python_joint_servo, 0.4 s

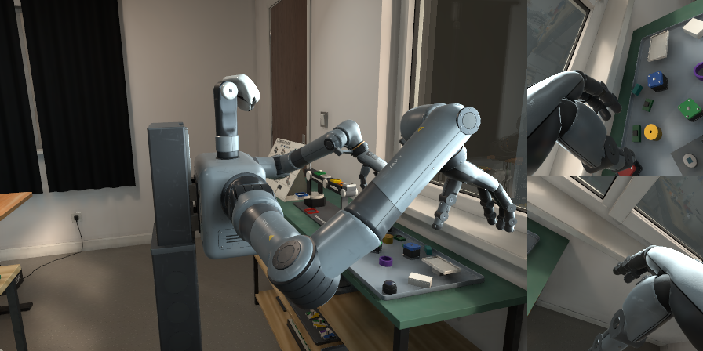R joints -1 81 41 103 -102 95 -165, 457 -441 262, 1 1 -100, 98 -18 1, 96, tips 17 -13 122, 29 106 123, 6 107 125, -18 107 121. L joints 59 55 -36 121 68 -83 19, 560 78 190, 11 12 -99, -68 73 1, 51, tips 17 -13 124, 27 -80 125, 6 -80 125, -13 -40 66. Torso joints 545. Base. Camera -90 -1023 515, 23 95 -21, 97 -24 -2
right.servo_j([-0.013, 1.419, 0.707, 1.794, -1.779, 1.653, -2.882])
right.gripper.move(0.096)
right.move_thumb(0.017, -0.013, 0.122)
right.move_index(0.029, 0.106, 0.123)
right.move_middle(0.006, 0.107, 0.125)
right.move_ring(-0.018, 0.107, 0.121)
left.servo_j([1.029, 0.958, -0.632, 2.109, 1.183, -1.450, 0.330])
left.gripper.move(0.051)
left.move_thumb(0.017, -0.013, 0.124)
left.move_index(0.027, -0.080, 0.125)
left.move_middle(0.006, -0.080, 0.125)
left.move_ring(-0.013, -0.040, 0.066)
torso.move(0.545)
base.move(0.000, 0.000, 0.000)

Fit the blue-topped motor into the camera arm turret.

left.servo_j([1.065, 0.734, -0.826, 1.952, 1.102, -1.267, 0.026])
left.move_index(0.027, -0.081, 0.125)
left.move_middle(0.006, -0.081, 0.125)
left.move_ring(-0.013, -0.040, 0.067)
